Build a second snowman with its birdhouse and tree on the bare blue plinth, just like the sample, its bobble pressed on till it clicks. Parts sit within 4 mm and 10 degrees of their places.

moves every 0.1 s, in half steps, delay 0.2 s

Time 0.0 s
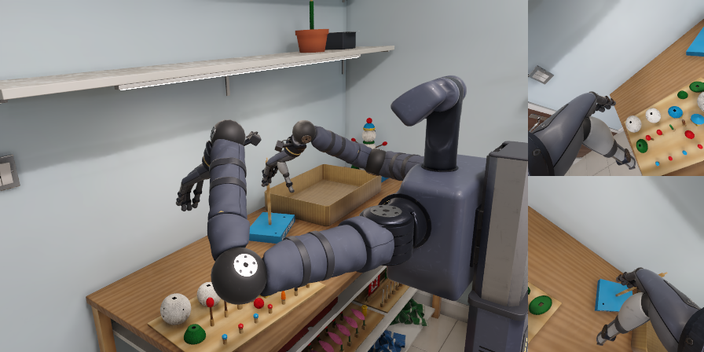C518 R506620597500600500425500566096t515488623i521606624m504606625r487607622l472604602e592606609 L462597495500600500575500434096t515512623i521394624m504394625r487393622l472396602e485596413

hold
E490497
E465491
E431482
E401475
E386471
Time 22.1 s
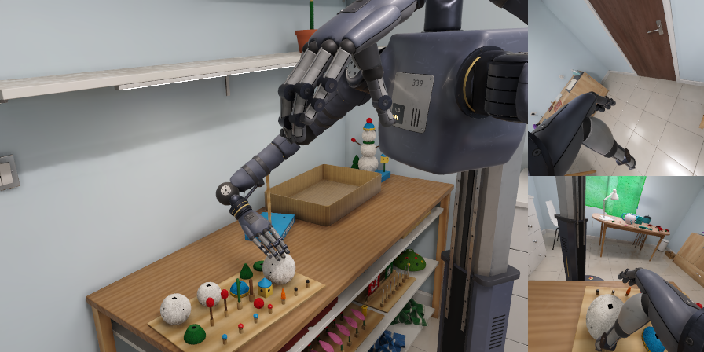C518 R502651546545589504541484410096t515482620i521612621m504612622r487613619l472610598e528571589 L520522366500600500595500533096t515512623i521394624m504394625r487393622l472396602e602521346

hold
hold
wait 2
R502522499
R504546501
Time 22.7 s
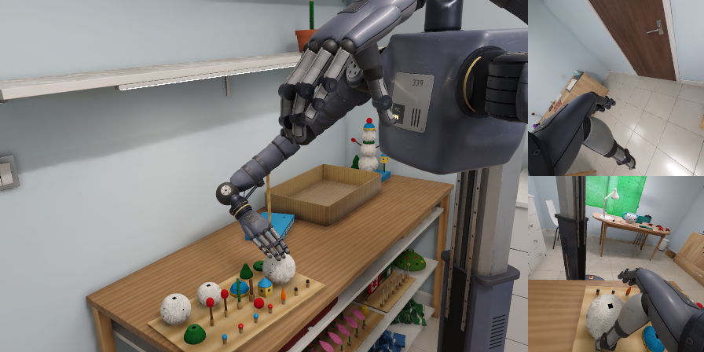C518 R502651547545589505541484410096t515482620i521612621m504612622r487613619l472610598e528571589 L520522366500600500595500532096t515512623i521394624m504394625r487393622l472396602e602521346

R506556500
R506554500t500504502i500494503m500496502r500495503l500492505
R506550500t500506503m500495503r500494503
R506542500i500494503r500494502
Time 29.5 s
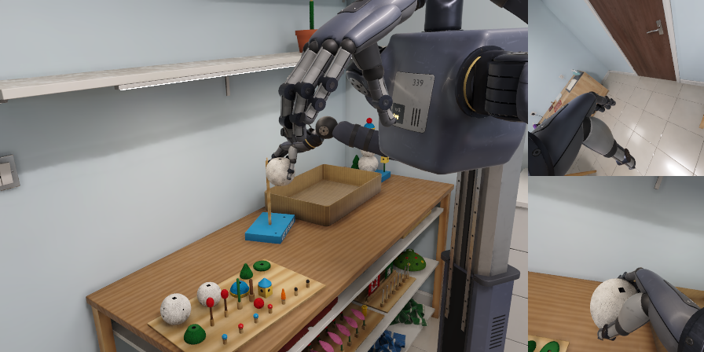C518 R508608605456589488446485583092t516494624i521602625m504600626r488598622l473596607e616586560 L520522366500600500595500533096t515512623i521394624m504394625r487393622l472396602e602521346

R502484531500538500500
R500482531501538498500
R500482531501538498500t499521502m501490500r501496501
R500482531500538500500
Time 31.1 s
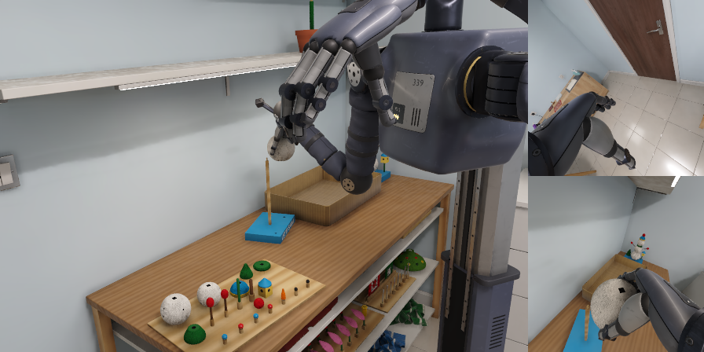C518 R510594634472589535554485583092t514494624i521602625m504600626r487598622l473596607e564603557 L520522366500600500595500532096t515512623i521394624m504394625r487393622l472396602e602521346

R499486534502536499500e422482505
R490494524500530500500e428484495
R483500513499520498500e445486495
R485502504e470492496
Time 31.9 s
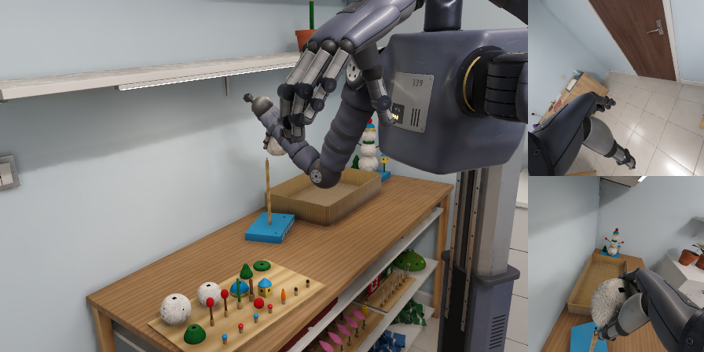C518 R507592643485589542579484560092t515494624i521602625m504600626r487598622l473596607e541598559 L520522366500600500595500532096t515512623i521394624m504394625r487393622l472396602e602521346

hold
Rr501496501
hold
hold
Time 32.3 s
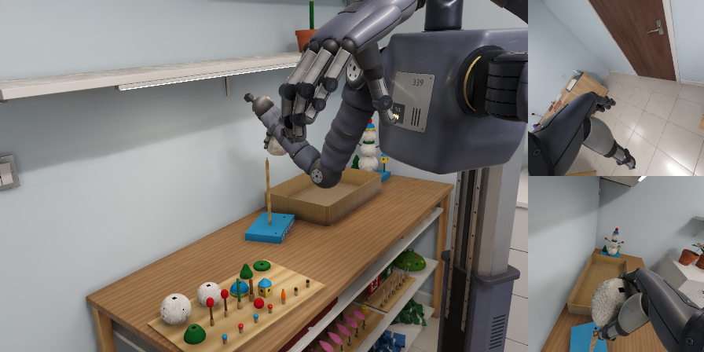C518 R508592643485589542579485560092t515494624i521602625m504600626r487598622l473596607e542598559 L520522366500600500595500532096t515512623i521394624m504394625r487393622l472396602e602520346

R478500496e473494487
R456500491502502499500t499521502r501498500e452488476
R447500488
R451502489
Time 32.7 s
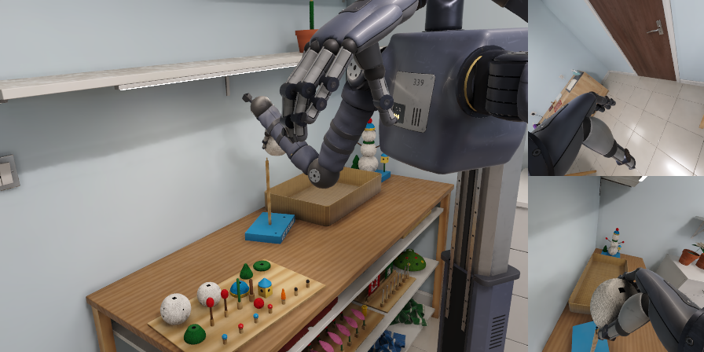C518 R505592643485589542579485560092t515494624i521602625m504600626r487597622l473596607e540598558 L520522366500600500595500533096t515512623i521394624m504394625r487393622l472396602e602520346

R471508493
R489514499
R500520500
R502520499
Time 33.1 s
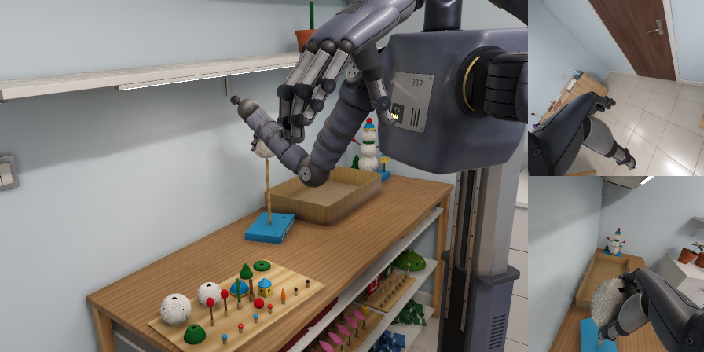C518 R496593641486589543579484559092t515494624i521602625m504600626r488598622l473596607e533595555 L520522366500600500595500533096t515512623i521394624m504394625r487393622l472396602e602520346

R500520500
R498518501
R500510500
Rt500520502r500496501
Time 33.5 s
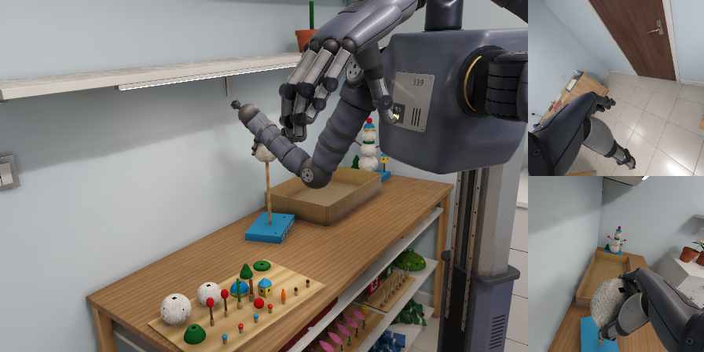C518 R496597641486589543579484559092t515494624i521602625m504600626r488598622l473596607e534596554 L520522366500600500595500532096t515512623i521394624m504394625r487393622l472396602e602520346

R500500500
R500500500
R500504500
R500530500
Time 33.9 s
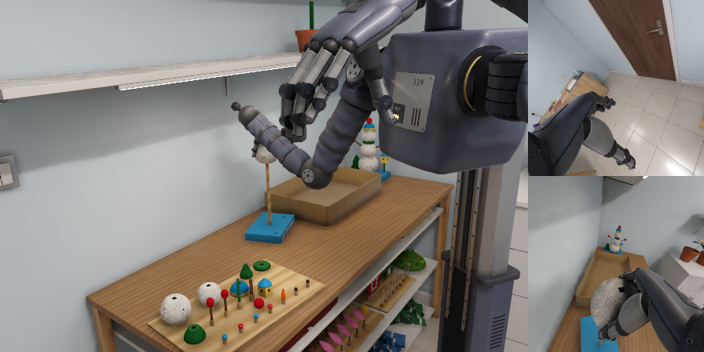C518 R497598641486589543579484559092t515495624i521602625m504600626r487598623l473596607e534596553 L520522366500600500595500532096t515512623i521394624m504394625r487393622l472396602e602520346

R500560500
R500578500
R500584500
R500586500
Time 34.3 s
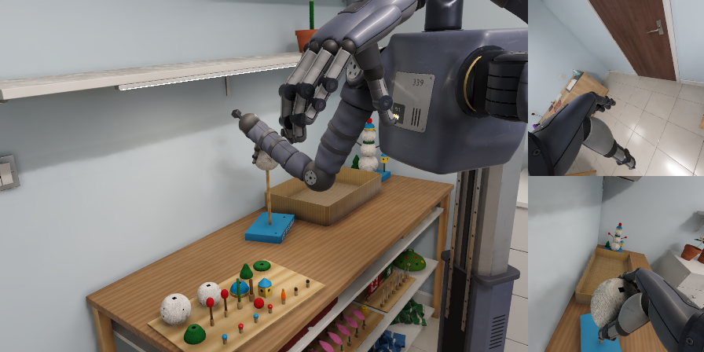C518 R496607641486589543579484559092t515495624i521602625m504600626r487598623l473596607e536598552 L520522366500600500595500532096t515512623i521394624m504394625r487393622l472396602e602520346

R500586500e519508495
R500586500e516508500
R500586500e513506501
R500586500
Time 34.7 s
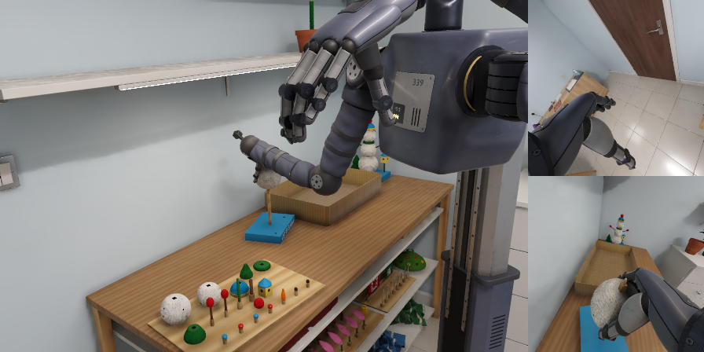C518 R496625641486589543579484559092t515495624i521602625m504600626r487598623l473596607e540600549 L520522366500600500595500532096t515512623i521394624m504394625r487393622l472396602e602520346

R500586500
R500586500
R500584500
R500576500
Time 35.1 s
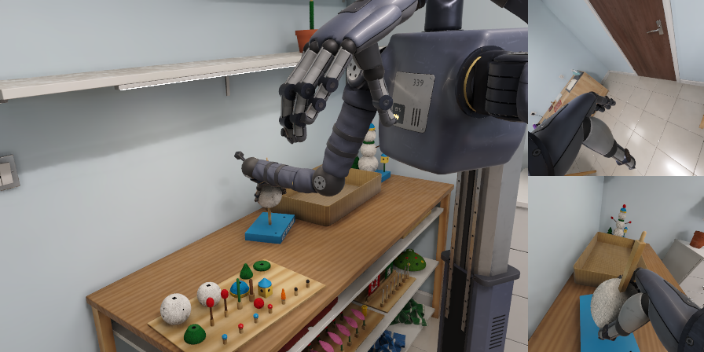C518 R496644641486589543579484559092t515495624i521602625m504600626r487598623l473596607e542601549 L520522366500600500595500532096t515512623i521394624m504394625r487393622l472396602e602521346

R500564500
R500544500
R500526500t500515502i498495501m501492500r501498500
R501512502t500505501i499498500m501497500r500499500l500501500
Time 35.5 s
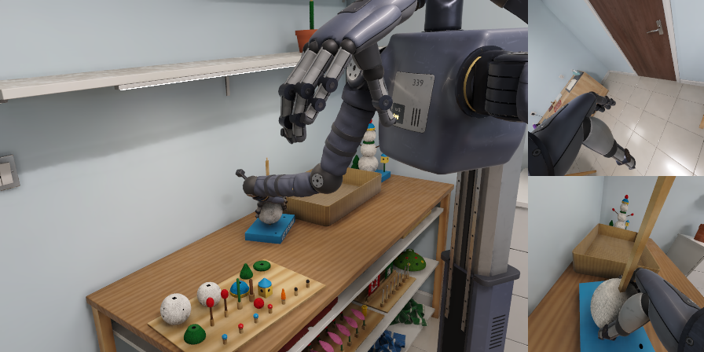C518 R496660641486589543579484559092t515495624i521602625m504600626r487598623l473596607e541600552 L520522366500600500595500532096t515512623i521394624m504394625r487393622l472396602e602521346

R500506500t500499500i500501500m500501500r500501500
Rt500498500i500503499m500502500r500502500l500502499
Rt500497500i500503499m500503500r500503500l500503499
Rt500497500i500502499m500504500r500504500l500504498
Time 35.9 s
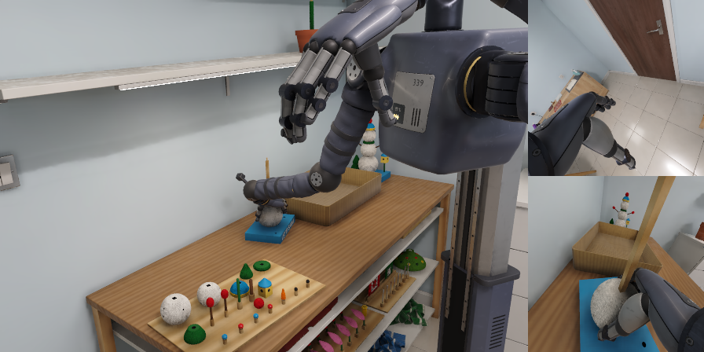C518 R496662641486589543579484559096t515492624i521604625m504602626r487599622l473596606e540599553 L520522366500600500595500533096t515512623i521394624m504394625r487393622l472396602e602521346

R500502500t500493497i500511495m500506498r500507499l500506497
Ri500512494r500507498
Rt500496498i500512494
Rt501500500i500501499l499504497
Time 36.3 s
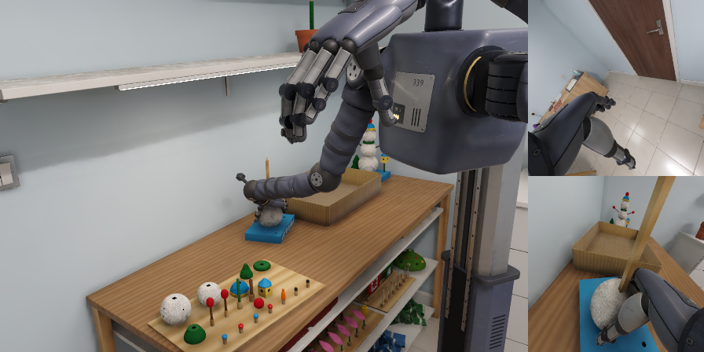C518 R496662641486589543579484559096t515486622i521608623m503607625r487605622l473602604e540599553 L520522366500600500595500532096t515512623i521394624m504394625r487393622l472396602e602521346

Rt500501501i500497501
Ri500497501r501501500l499503498
R500496500i500502499l500502498
R502476493
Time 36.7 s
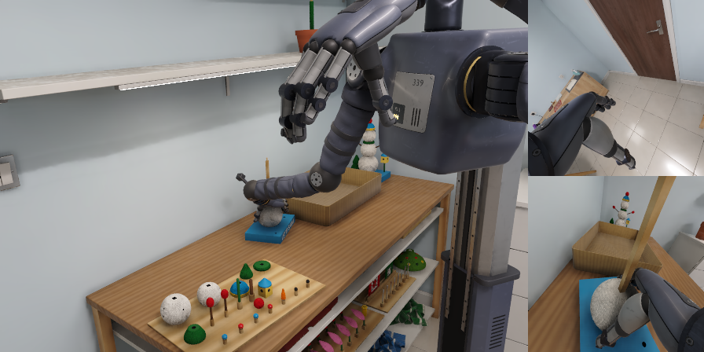C518 R497662641486589543579484559096t515484622i521608623m503609624r487609621l472604602e540599553 L520522366500600500595500532096t515512623i521394624m504394625r487393622l472396602e602521346

R504452484i501504498
R505440482i501502499
R507438481i500502499l499502499
R506446484i500502499
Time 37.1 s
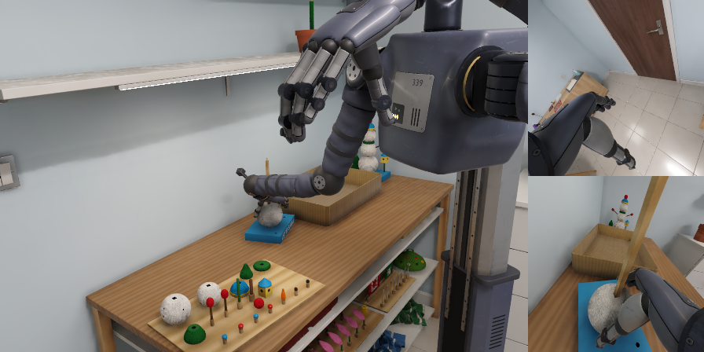C518 R497655639486589543579484559096t515485622i521607624m503609624r488610621l473603603e542600550 L520522366500600500595500532096t515512623i521394624m504394625r487393622l472396602e602521346

R505456488l499503498
R503476495
R499492498l500503498
Rl499504498
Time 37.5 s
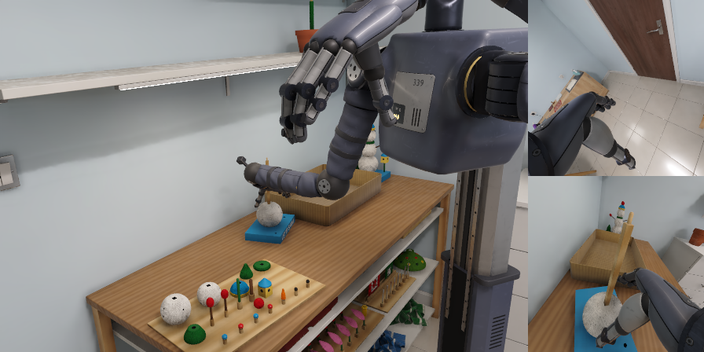C518 R498644636486589543579484559096t515485622i521604625m503609624r488610621l472604602e545602545 L520522366500600500595500533096t515512623i521394624m504394625r487393622l472396602e602521346

hold
hold
Ri499504498m500493501r500498500
Rt500501501i497503499m500467496r499479501l501492504
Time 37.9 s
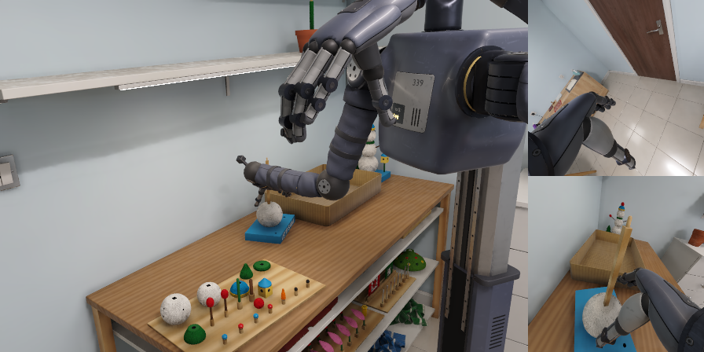C518 R498644635486589543579484559096t515485622i521604625m503609624r488610621l472607600e545602545 L520522366500600500595500532096t515512623i521394624m504394625r487393622l472396602e602521346

Rt500502501i495502499m501445477r500447488l503463507
Rm502449460r502437458l507437487
Rt500502501m503472459r503460450l506445459
Ri499500500r502487466l504474455
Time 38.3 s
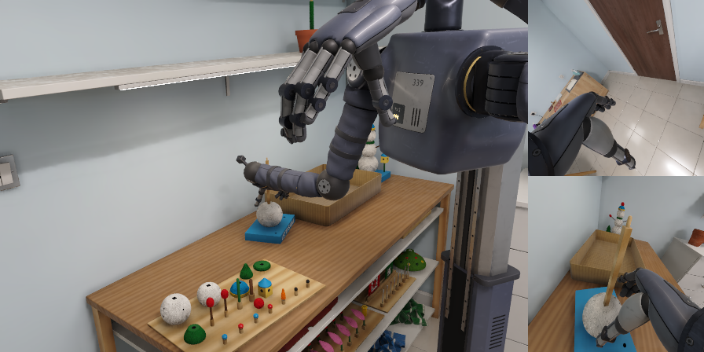C518 R498644635486589543579484559082t515486623i517606624m504561609r487566615l473580608e545602545 L520522366500600500595500532096t515512623i521394624m504394625r487393622l472396602e602521346

Rl501496477
Rm500499496
R499500496499500498500t500503501i500496501r500500495l500501497
R497502474498490492500t500512502i500488502m500500499l500501497
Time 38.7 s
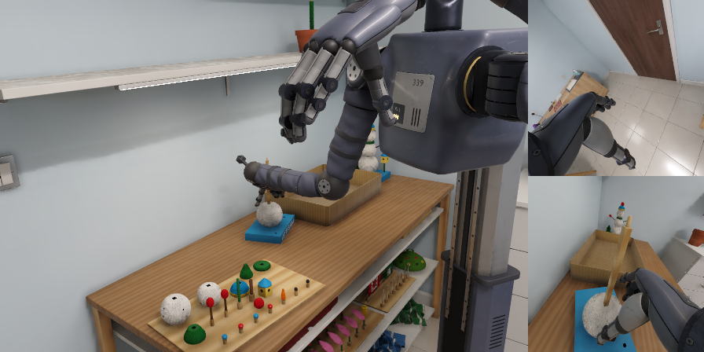C518 R498644635486589543579484559072t515488623i515606624m506544576r490540571l479538563e545602545 L520522366500600500595500533096t515512623i521394624m504394625r487393622l472396602e602521346

R492504448497478488500t500515501i500488501
R491506430496472485500t500512500i500487500
R489504422497470482500t500509499i500488500
R488506420497468480500t500511500i500488500
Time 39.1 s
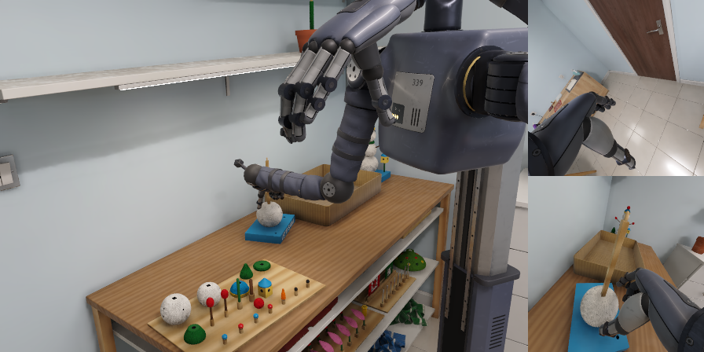C518 R497645628487591540571480567052t515502625i515593625m506544574r490540566l479539560e547603541 L520522366500600500595500532096t515512623i521394624m504394625r487393622l472396602e602521346

R487506423495468481500t500513500i500488500e548508478
R487506423495468483500t500512500i500488500e554508502
R489506422495468483500t500509500i500488500e556506514
R488508420495468481500t500509500i500495500e548504522
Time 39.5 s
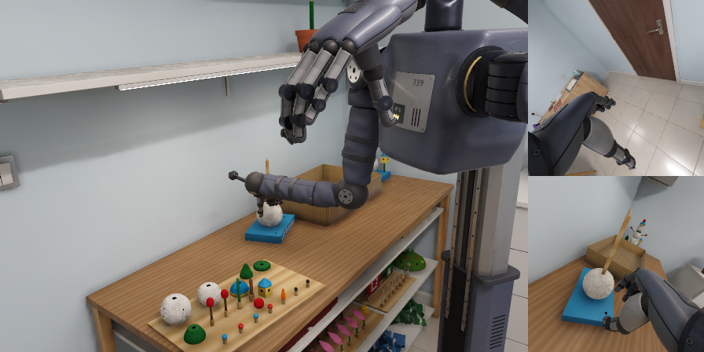C518 R495646611491593535550474582030t515515625i515577625m506544574r490540566l479539560e556605533 L520522366500600500595500533096t515512623i521394624m504394625r487393622l472396602e602521346

R486506421495468481500t500508500i499495500e539502529
R486506421495468481500t500503499i500493499m500500499l500500499e532500533
R486508421495468481500t500502500i500497500m501500500e523498537
R486506421495468483500t501505499i501495499m500500499e513496540
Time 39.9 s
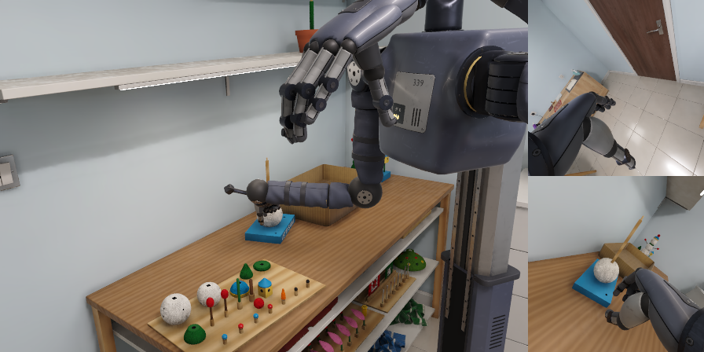C518 R492647593497595531525471592015t515526625i515568626m506544574r490540566l479539560e566606537 L520522366500600500595500532096t515512623i521394624m504394625r487393622l472396602e602521346

R486506421495468481500t501512497i501490497m500500497r500500497l500500498e507498525
R487508423495468481500t500500501i500502500m500500501r500501500l500500501e501500502
R484506421495468481500t499496501i499506501m500500502r500500501e497502488
R484506419495468481500e494500485
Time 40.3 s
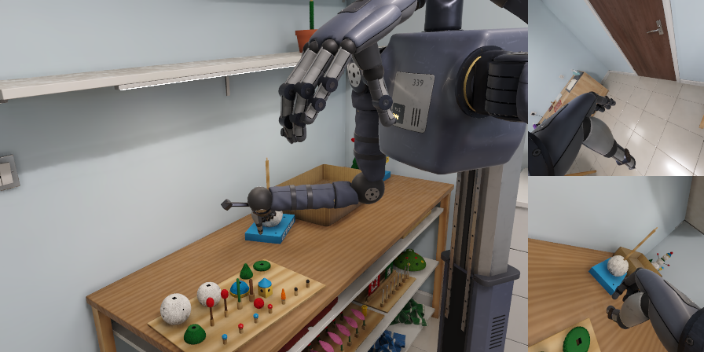C518 R490649576504596528498472596003t516533623i516559623m506543572r490540564l479539558e569606544 L520522366500600500595500532096t515512623i521394624m504394625r487393622l472396602e602521346

R486506419495468481500e491500484
R486506419495468481500e491502482
R486506419495468483500e488502480
R486506419495468483500e485500481
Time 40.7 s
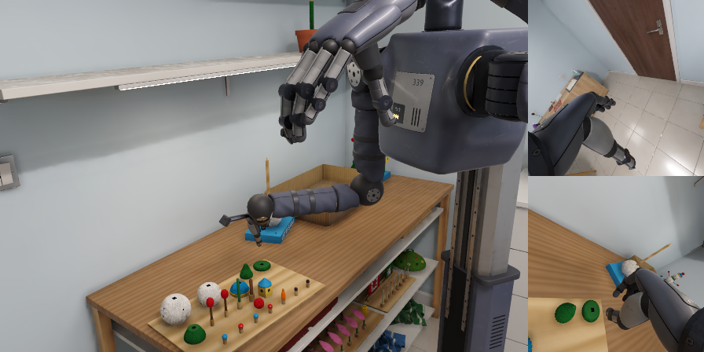C518 R487650558511596526472478593012t515528624i515566625m506544575r490540566l478539560e568606541 L520522366500600500595500532096t515512623i521394624m504394625r487393622l472396602e602520346

R486508419495468481500
R486508419495468481500
R486506419495468481500
R486508419495468481500
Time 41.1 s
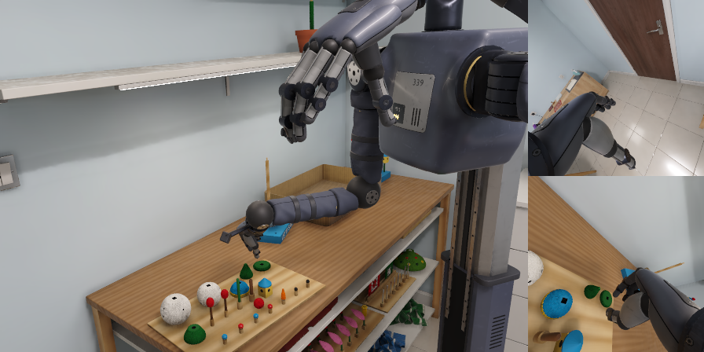C518 R484652540518595527448486584012t515528624i515566625m506544575r490540566l478539560e565606537 L520522366500600500595500532096t515512623i521394624m504394625r487393622l472396602e602520346

R487508423495470483500
R490514441496476487500
R493520460497484490500
R499516482496492495500
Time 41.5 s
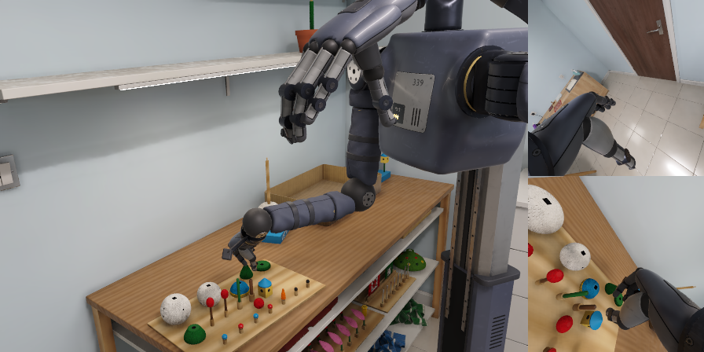C518 R481653523525592529429497570012t515528624i515566625m506544575r490540566l478539560e560606530 L520522366500600500595500533096t515512623i521394624m504394625r487393622l472396602e602520346

R500506494
hold
hold
hold
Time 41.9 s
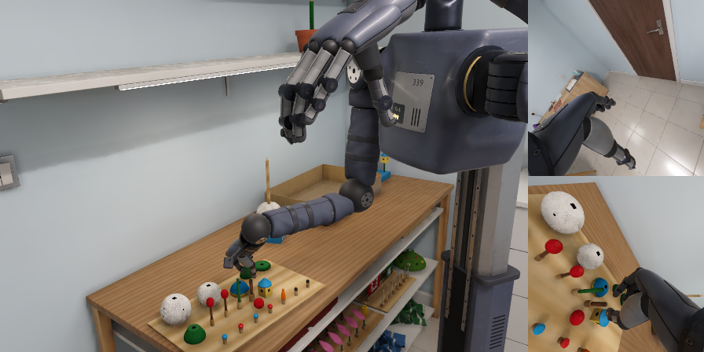C518 R481656520526592529425501566012t515528624i515566625m506544575r490540566l478539560e558605528 L520522366500600500595500532096t515512623i521394624m504394625r487393622l472396602e602520346

hold
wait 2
R503518503
R507538504t500504500i500497500e497502518
R507544504t500505500e489500528
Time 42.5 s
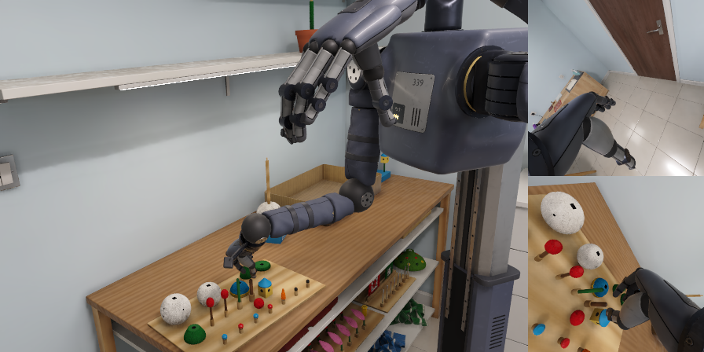C518 R481656520526592529425500566012t515528624i515566625m506544575r490540566l478539560e558605528 L520522366500600500595500533096t515512623i521394624m504394625r487393622l472396602e602520346

R504538505501498502500i500496500e485500527
R501522504t500504500i500496500e490498515
R501508502500500500500t500503500i500496500e495500505
Rt500504500i500496500
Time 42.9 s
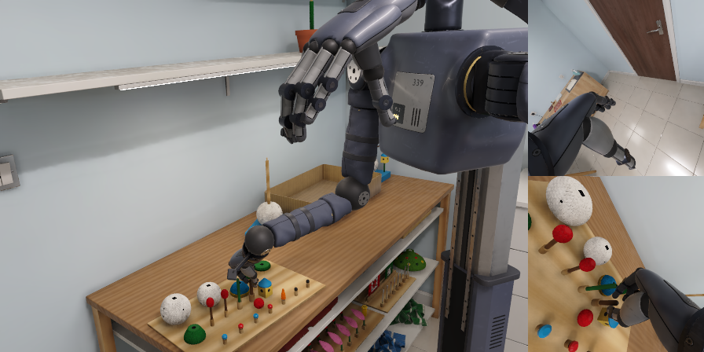C518 R482665521526592530425500566006t515532624i515563625m506544575r490540566l478539560e556605533 L520522366500600500595500532096t515512623i521394624m504394625r487393622l472396602e602521346

R502498499t500504500i500496500
Rt500504500i500496500
R500500500t500501500i500499500
R500496500t500505498i501495498m500500498r500500499l501500499
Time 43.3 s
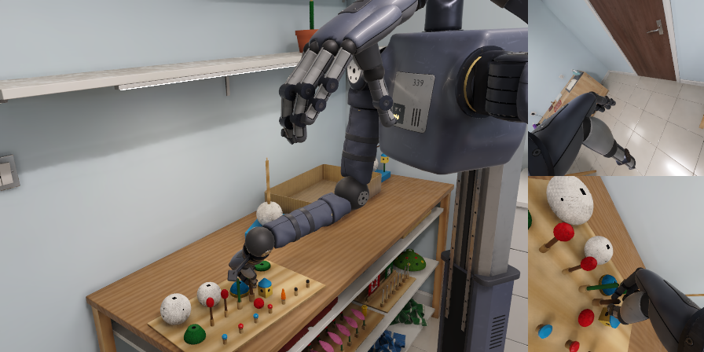C518 R482665521526592530425500566000t515536624i516559626m506544575r490540566l478539560e556605533 L520522366500600500595500533096t515512623i521394624m504394625r487393622l472396602e602521346

R500478500t501509496i502490496m500500497r500500497l501500497
R501462502t501510497m500500497
R506458515500498500500t501510497i501491497m500500497r500500497l501500497
R515462533m500500497r500500497
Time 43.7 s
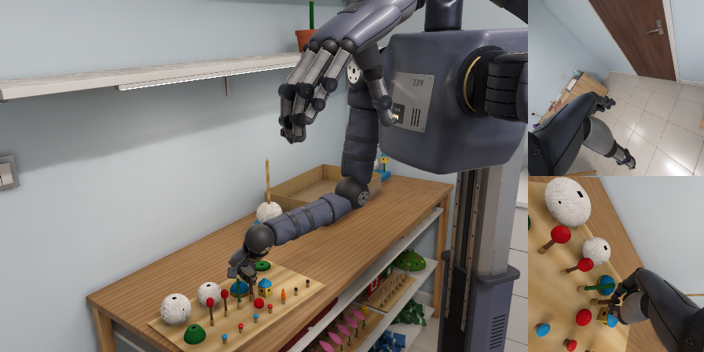C518 R482662521526592529425500566000t515537624i516557625m506544572r490540564l479539558e556605534 L520522366500600500595500532096t515512623i521394624m504394625r487393622l472396602e602521346

R529468560500496500500t501510497i501490497m500500497r500500497l500500498
R538474585500492500500m500500497r500500497l500500498
R544480598500492500500m500500497r500500497l500500498
R544482598500492500500m500500497l500501498
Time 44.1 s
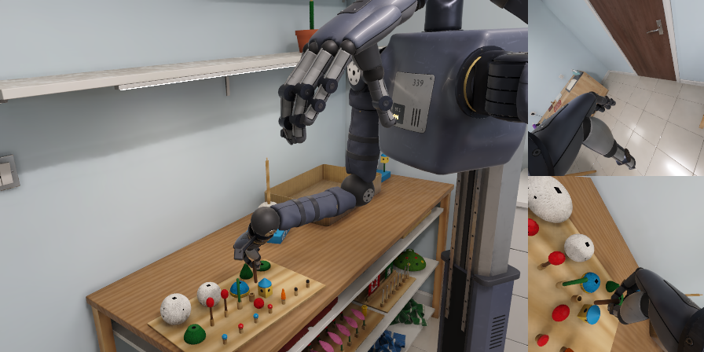C518 R487654530525592530423500564000t515537624i516557625m507544569r490540560l479539555e561606540 L520522366500600500595500532096t515512623i521394624m504394625r487393622l472396602e602521346

R542486598502492499500e555476586
R540488599502492499500t501511496m500500497r499501499l500501498e553468587
R540492599499492498500e556462582
R542496600499492498500e559456577
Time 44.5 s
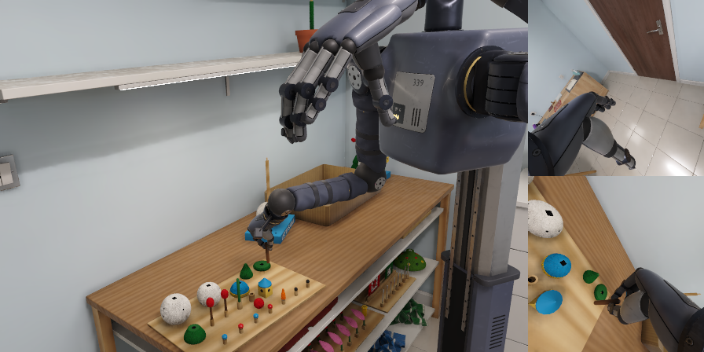C518 R496651551523592532419499559000t515537624i516557625m507544565r491540558l479540553e574602559 L520522366500600500595500532096t515512623i521394624m504394625r487393622l472396602e602521346

R543496602502492499500t501510497i502490496m500501499r500501499l500501499e558448575
R540496601502492501500
R540496599500492500500
R540496601500492500500r500502499
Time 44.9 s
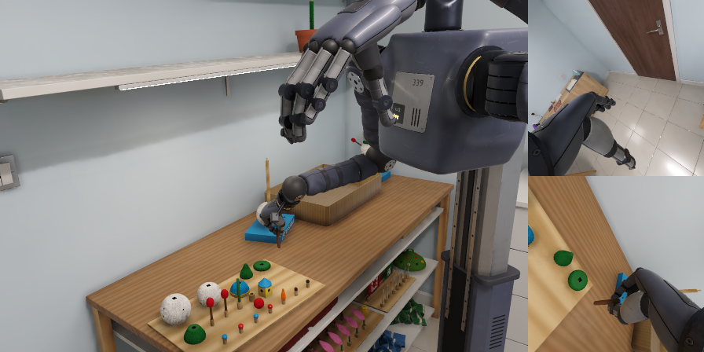C518 R505649573521592533416500554000t515537624i516557625m507545563r490541557l478541551e587593576 L520522366500600500595500532096t515512623i521394624m504394625r487393622l472396602e602521346

R540496601500492500500
R542496600500492500500e543428550
R542496600500492500500e538428546
R540496601500492500500e533432537
